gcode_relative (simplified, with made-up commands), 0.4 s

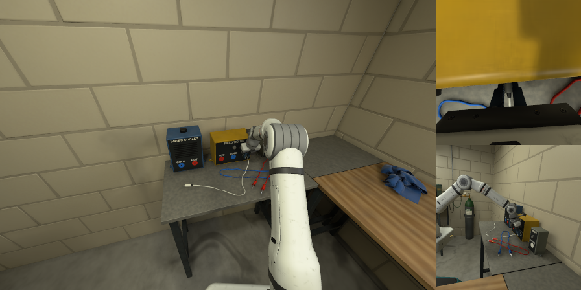R 769 -3 917, 35 10 -93, 28 -96 0, 14. Base. Camera 13 153 1488, 84 3 -54, 4 -100 0

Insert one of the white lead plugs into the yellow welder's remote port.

G91 G1 X-1.0 Y0.0 Z0.0 A0.0 B0.2 C0.1 S34.4
